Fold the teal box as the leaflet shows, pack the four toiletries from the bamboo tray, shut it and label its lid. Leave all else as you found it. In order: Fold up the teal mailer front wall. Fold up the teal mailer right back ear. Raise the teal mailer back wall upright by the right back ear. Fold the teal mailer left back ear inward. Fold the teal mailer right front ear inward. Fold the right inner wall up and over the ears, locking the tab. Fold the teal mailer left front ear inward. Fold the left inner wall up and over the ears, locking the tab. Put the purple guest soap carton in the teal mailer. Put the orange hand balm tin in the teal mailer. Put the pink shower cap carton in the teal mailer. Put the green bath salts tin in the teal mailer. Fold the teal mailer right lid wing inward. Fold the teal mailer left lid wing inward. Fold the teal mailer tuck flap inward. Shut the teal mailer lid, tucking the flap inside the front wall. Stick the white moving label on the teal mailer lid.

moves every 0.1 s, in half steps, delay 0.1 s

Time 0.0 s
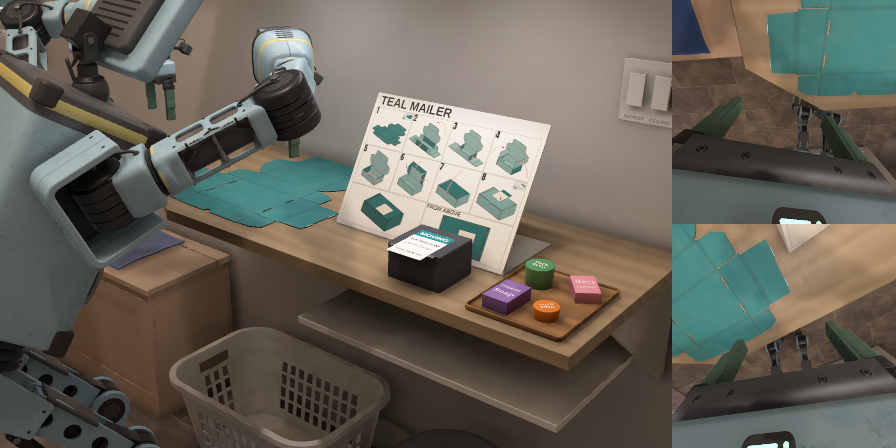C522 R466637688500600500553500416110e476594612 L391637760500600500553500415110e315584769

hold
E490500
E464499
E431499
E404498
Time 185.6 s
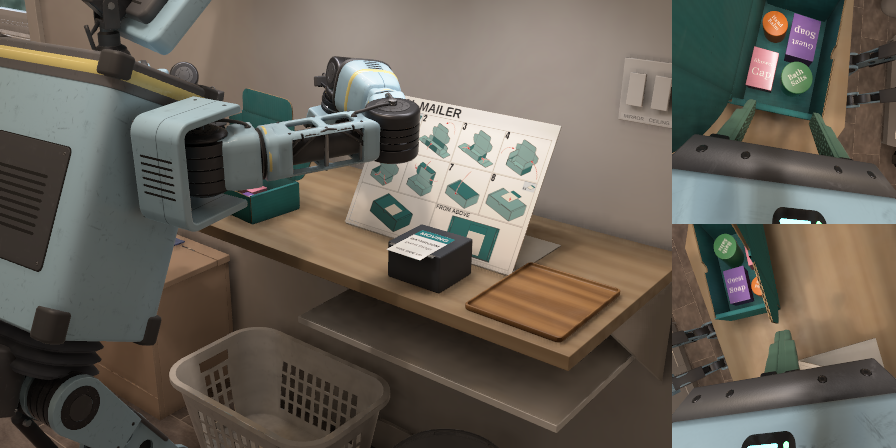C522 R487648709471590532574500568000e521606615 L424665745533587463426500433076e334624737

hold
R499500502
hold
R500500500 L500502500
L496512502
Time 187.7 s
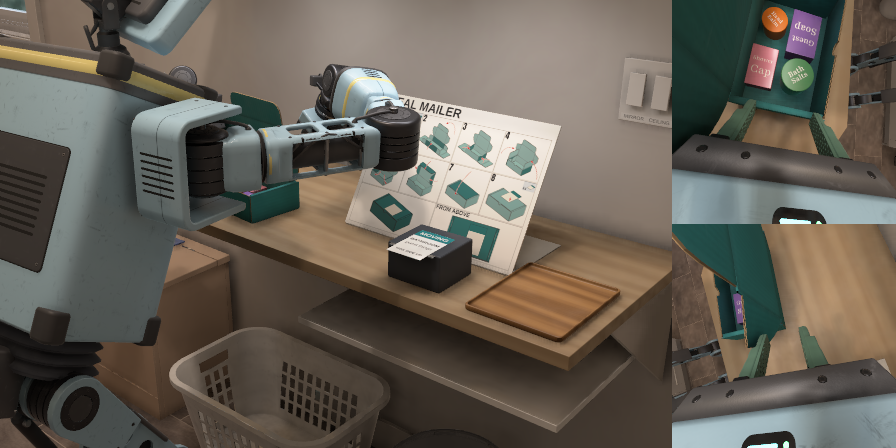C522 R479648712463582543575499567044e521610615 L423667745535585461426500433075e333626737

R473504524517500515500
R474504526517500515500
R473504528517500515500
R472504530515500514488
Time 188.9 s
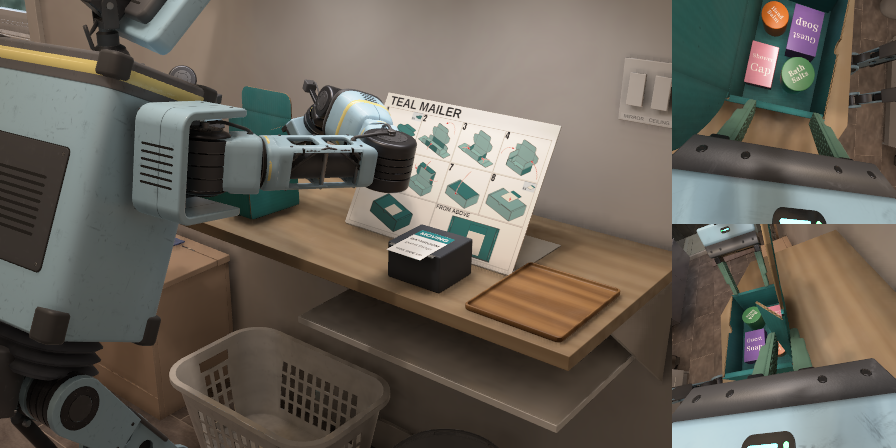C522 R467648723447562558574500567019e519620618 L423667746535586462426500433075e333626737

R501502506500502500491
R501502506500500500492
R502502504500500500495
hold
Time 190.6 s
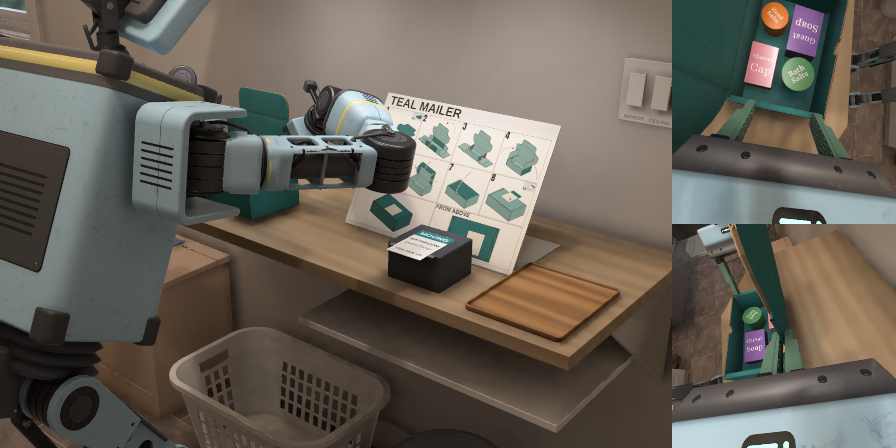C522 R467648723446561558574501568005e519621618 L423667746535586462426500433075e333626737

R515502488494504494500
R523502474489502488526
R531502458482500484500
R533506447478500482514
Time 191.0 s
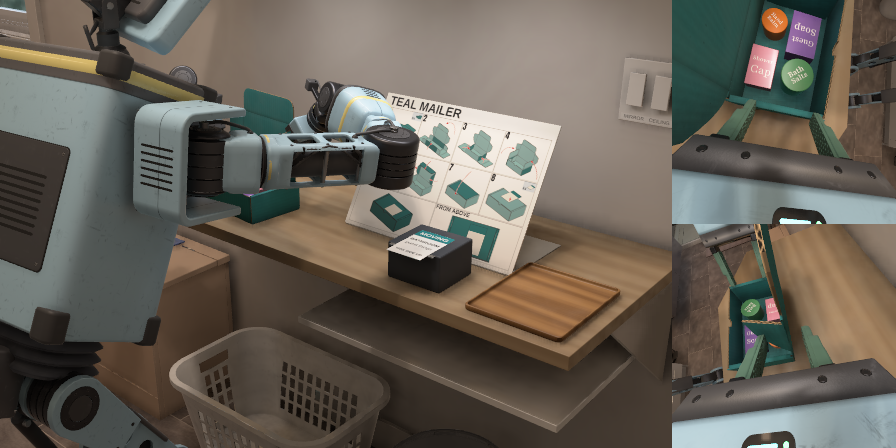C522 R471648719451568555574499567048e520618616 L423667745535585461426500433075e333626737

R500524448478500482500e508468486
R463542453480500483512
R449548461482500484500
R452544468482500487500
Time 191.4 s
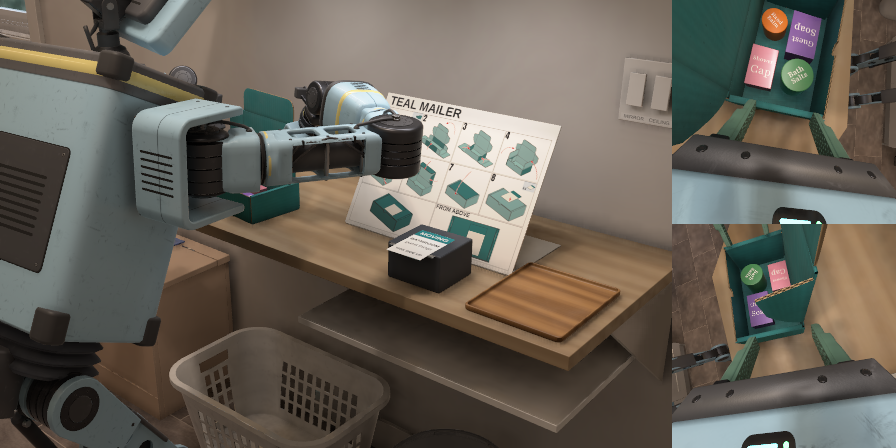C522 R469654707462581544575499567074e522612613 L423667745535585461426500433075e333626737

R467534482488500493500
R480526494495500497500
R487530506497500498500
R487530513498500499503
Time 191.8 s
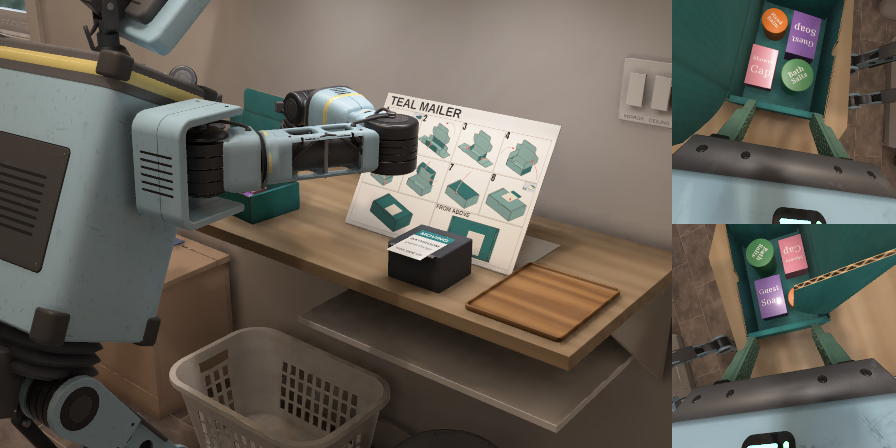C522 R462661703467586538575500566074e521612616 L423667745535585461426500433075e333626737

R493518512
hold
hold
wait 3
R501510503
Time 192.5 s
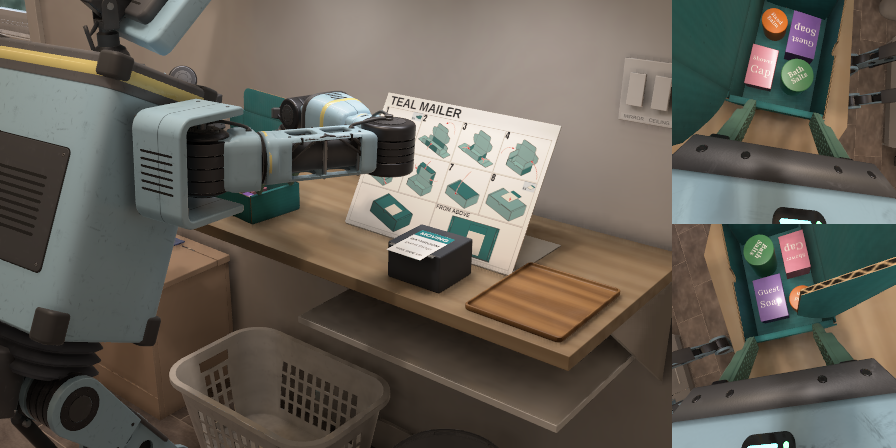C522 R461664704467587538575500566077e519614618 L423667745535585461426500433075e333626737

R496520502
R496524502499498502500
R499522502
R502526501
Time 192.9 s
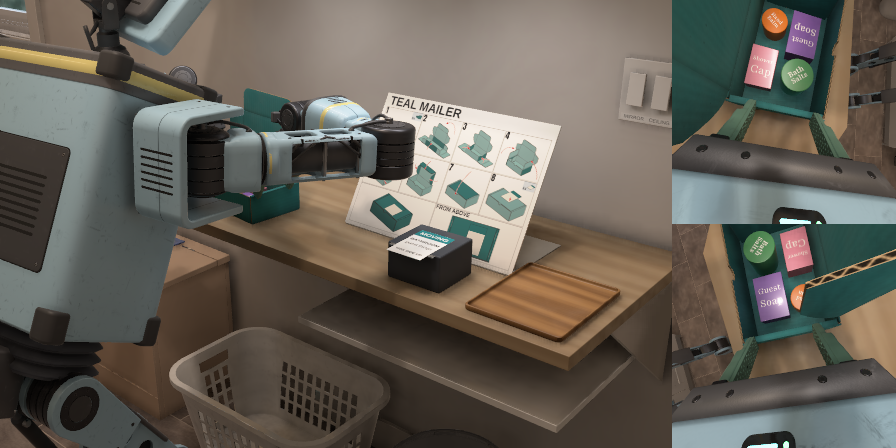C522 R460666704466586538574500567077e519616618 L423667745535585461426500433075e333626737

R502528501
R502530501 L497534501
hold
hold
R502532501 L489512514507500504497
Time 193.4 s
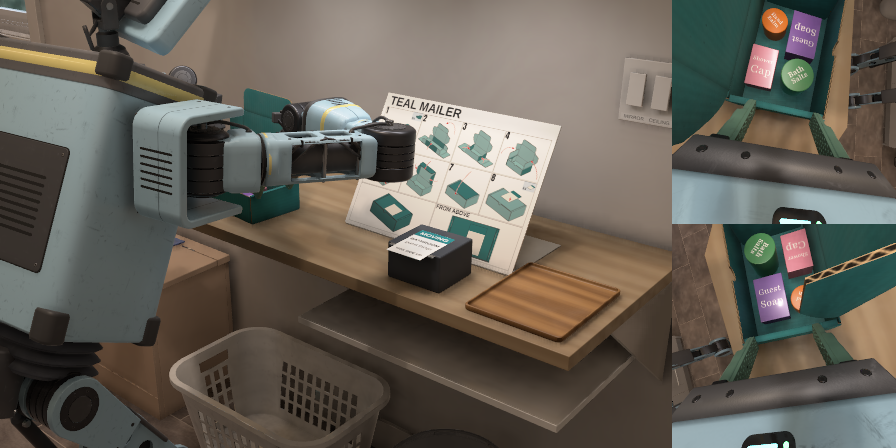C522 R460666705465585539574500567077e520617618 L423667745535585462426500433075e333626737

R502534501 L481490526507502507477
L485470535508500505500
L493466538508500505472
L493472541507500504500
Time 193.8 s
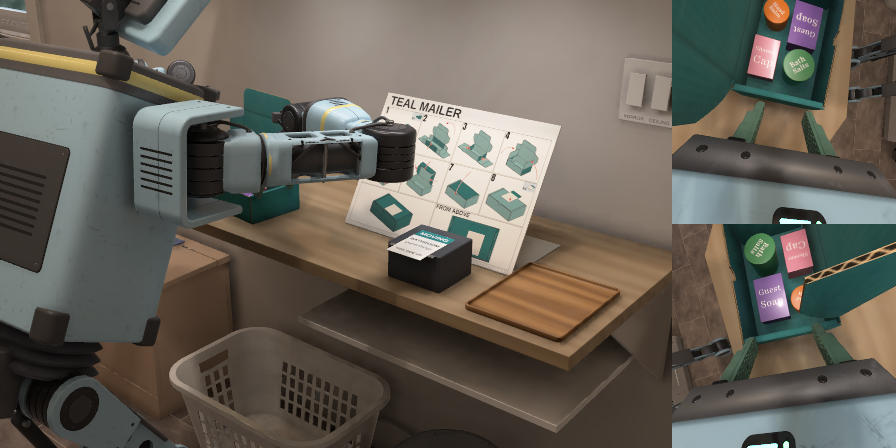C522 R460666705465585539574500567077e520617617 L420664750532588465426500433052e333624737

L494474543507500504472
R502532501 L495472542506500506500
L497474538506500506483
L501480536505500503500
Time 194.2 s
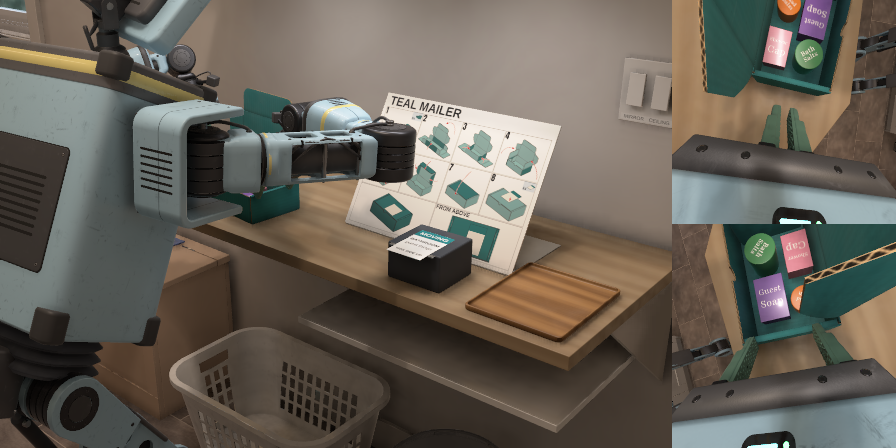C522 R460666705465585539574500567077e520617617 L418657758528591469426500433010e336619738

L509486534503500502500
L528486539
L543484544e568470500
L549488538498500499500e575472497
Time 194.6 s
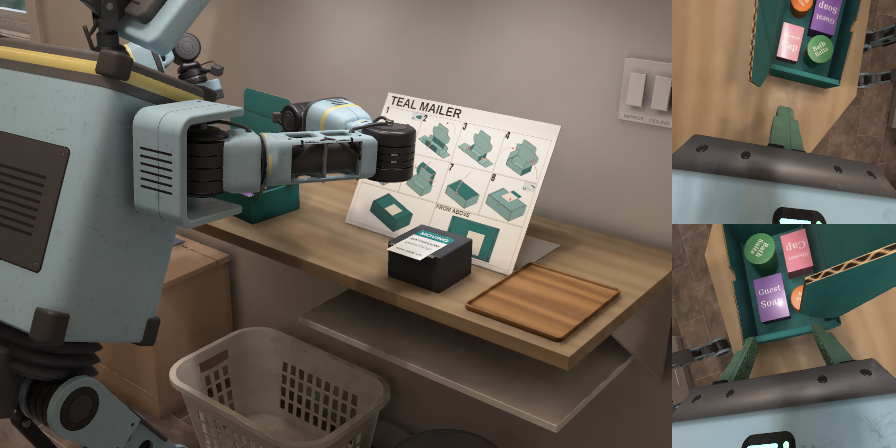C522 R460666705465585539574500567077e520617617 L420652766527592471426501433000e343616739

L550492529497500498500
L540502515497500498500
L528504504498500496500
L524504489494500494500
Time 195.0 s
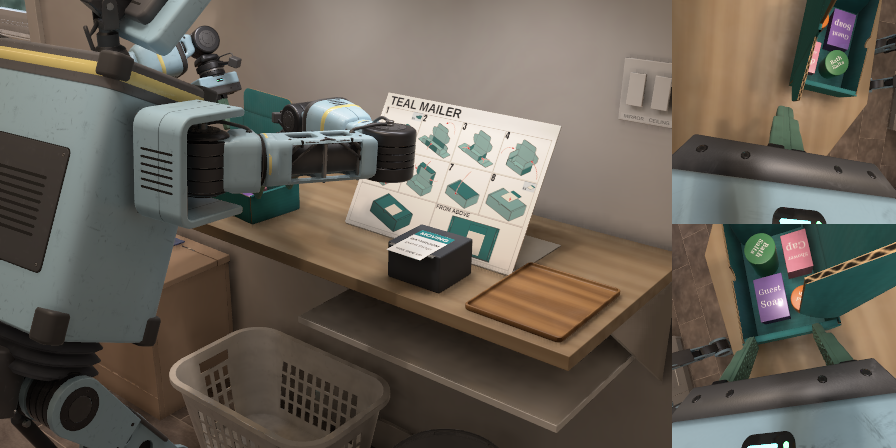C522 R460666705465585539574500567077e520617617 L430650771528591469425500433000e358611737

L521504478493500493510
L508504476493500493500
L493504481492500495528
L493504481490500494500
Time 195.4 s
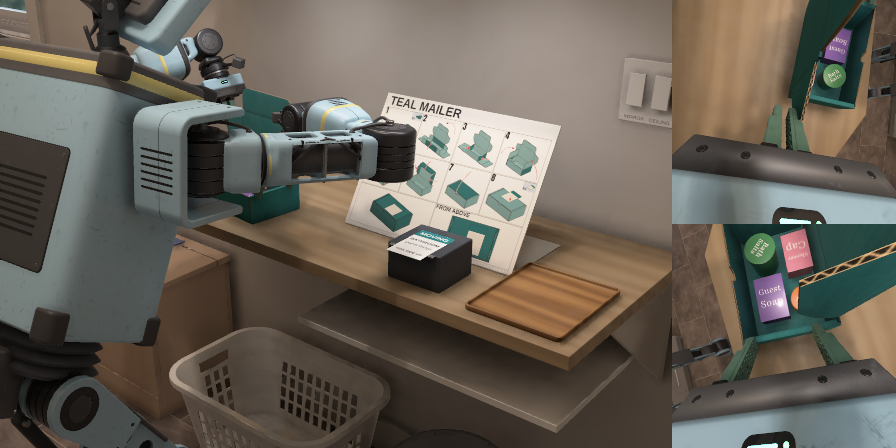C522 R460666705465585539574500567077e520617617 L433650767532588465426501433010e358614737

L499504483489500491520
L507504481486500489500
L515504476482500487510
L520504472482500484500
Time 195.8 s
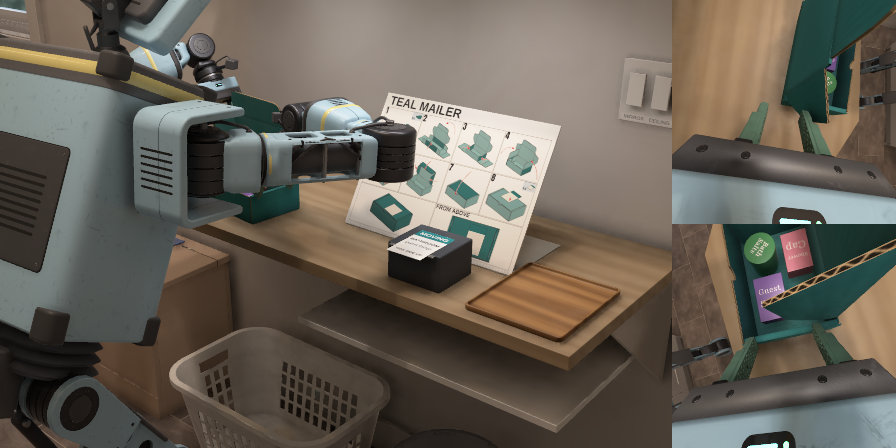C522 R460666705465585539574500567077e520617617 L433651763538583459426501433044e353617738

L521504473482500484500
L524506473483500485500
L527506472485500486488
L526506474486500489500
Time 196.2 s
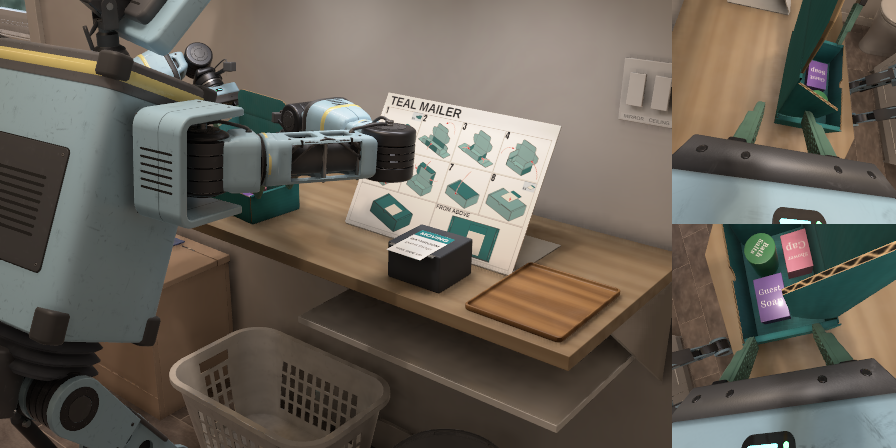C522 R460666705465585539574500567077e520617617 L436651756547572449425501433052e352623737

L525504478489500491476
L524504484493500493500
L521502489495500497500
L515504495497498498500
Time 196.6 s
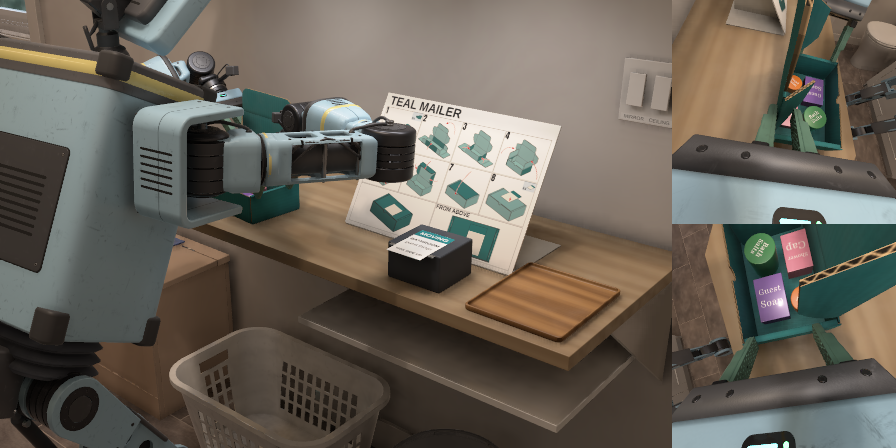C522 R460666705465585539574500567077e520617617 L441651751551564443425501434018e353627736

hold
L502504504
L502504504500500500491
L502504504500500500491
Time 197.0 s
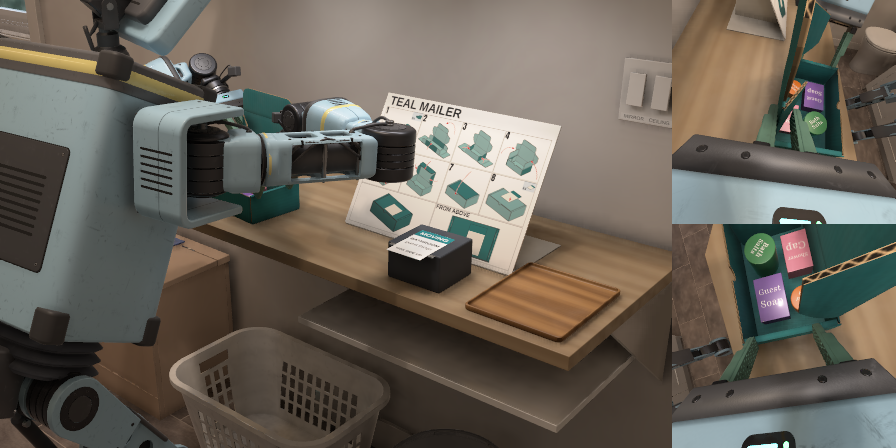C522 R460666705465585539574500567077e520617617 L443651750552563442426501433018e353627736

L502504504500500500492
L502504504499500502495
Le499492502
hold
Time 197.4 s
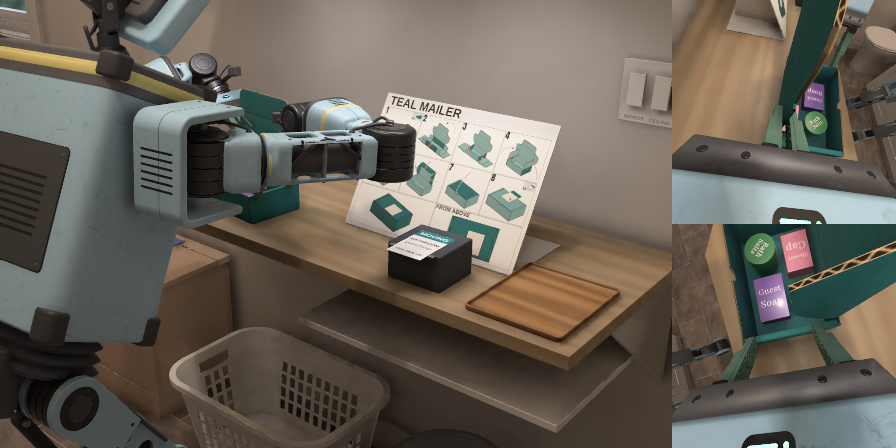C522 R460666705465585539574500567077e520617617 L443651750552563442425501434006e354627736

hold
hold
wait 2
L500504504500498500520
L496504507502498501536
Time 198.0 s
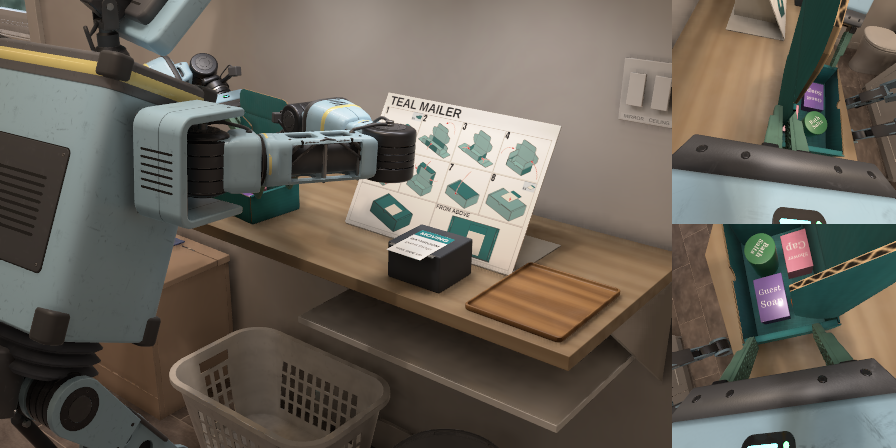C522 R460666705465585539574500567077e520617617 L443651750552563442425501434006e353626736

L485502517506498506500
L476500527511500512526
L461500539515500517500
L454492544521500520489
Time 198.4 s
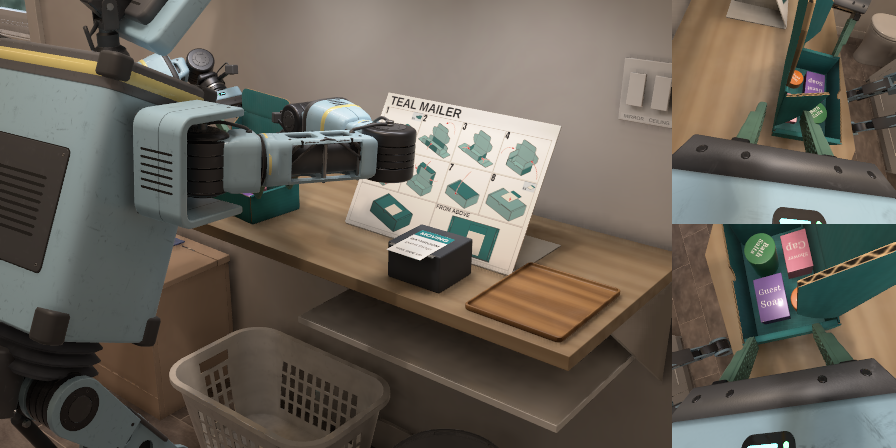C522 R460666705465585539574500567077e520617617 L438651754548570447425501434048e352624737

L461460528522498521500
L475426506522500521478
L483412497522500521500e495430504
L487414494523500519493
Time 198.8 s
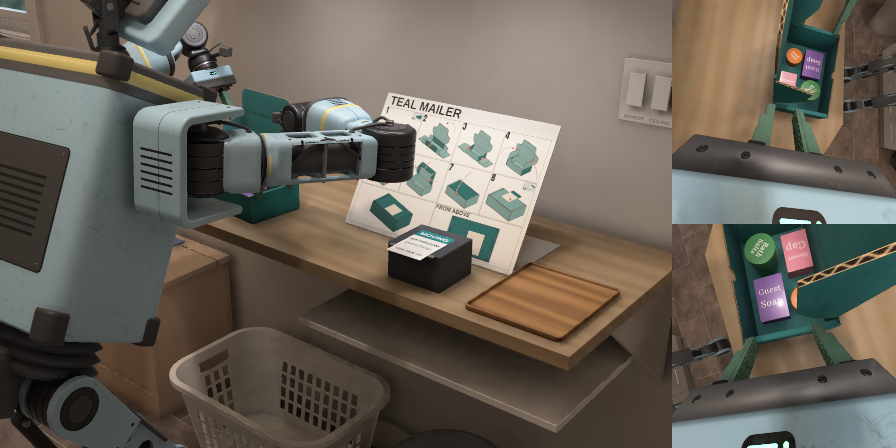C522 R460666705465585539574500567077e520617617 L430639758536584460426500433026e349615739

L496428491520500517500
R502534501 L508444486515500517492
L524454480515500517500
L539460472517500515489
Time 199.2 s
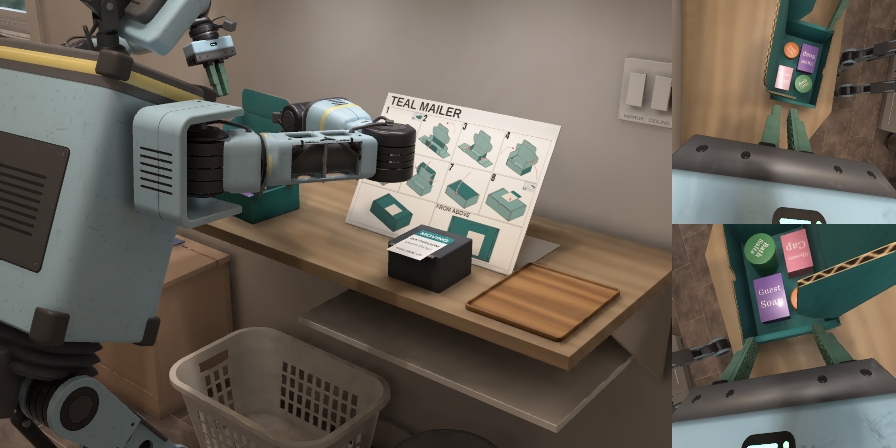C522 R460666705465585539574500567077e520617617 L430624755525593474426501433011e351602738

L552466466518502516500
L558472463517502518500
L562488461517500518500e567458471
Re497508505 L562502461518500516500e563456467
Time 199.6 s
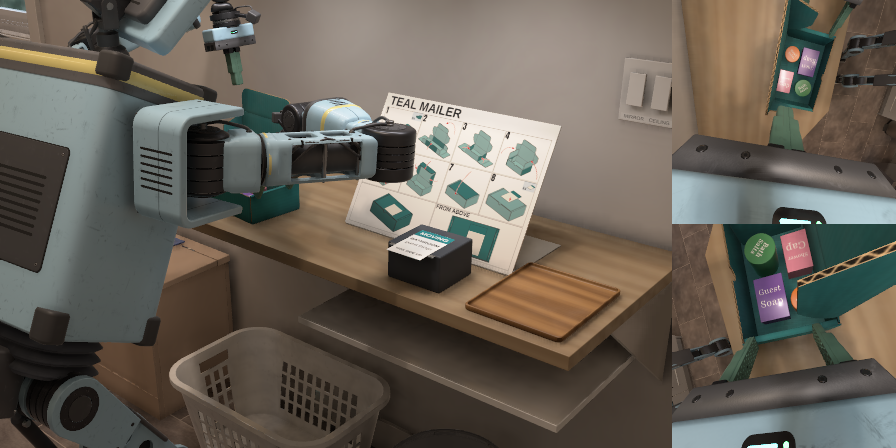C522 R460666705465585539574500567077e520617617 L441616747512598487425500434000e364593734

L566516459520500517500e574468461
L568524460520500517500e577484456
L545520474513500510500
L516508493
